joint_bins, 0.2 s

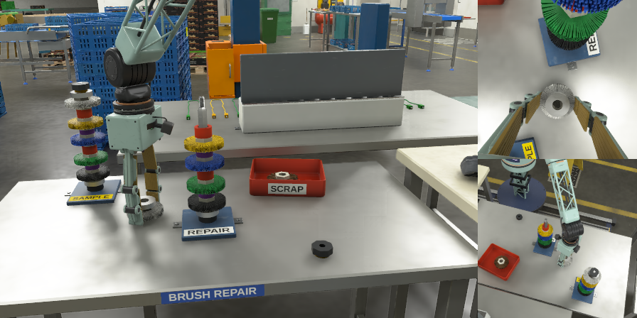R joints -36 68 63 0 48 147, 837 591 27, 0 0 -100, -93 36 0, 84. Torso joints 160. Camera -149 468 505, 93 -10 -35, -12 -99 -2

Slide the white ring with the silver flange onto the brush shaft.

128 126 129 128 129 126 107 128
